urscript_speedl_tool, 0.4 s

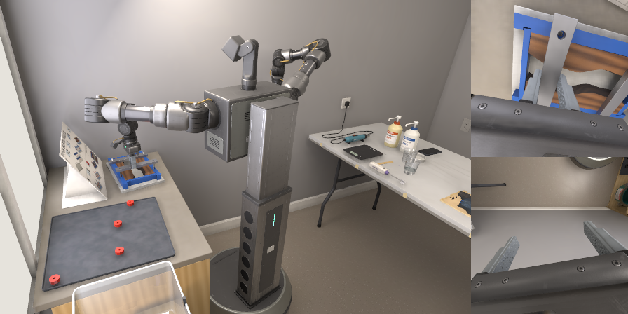R 268 569 1877, 0 100 0, -78 0 -62, 110. L -495 767 1390, 0 100 0, -54 0 84, 27. Base. Camera 869, 2 45 89, 100 -4 0

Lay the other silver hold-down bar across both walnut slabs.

speedl(in_tool([0.000, 0.000, 0.000, 0.00, 0.00, 0.00]), a=5) # right
rq_move(0) # right
speedl(in_tool([0.000, 0.001, 0.007, 0.00, 0.00, 0.00]), a=5) # left
rq_move(254) # left
set_base([0.000, 0.000, 0.000])
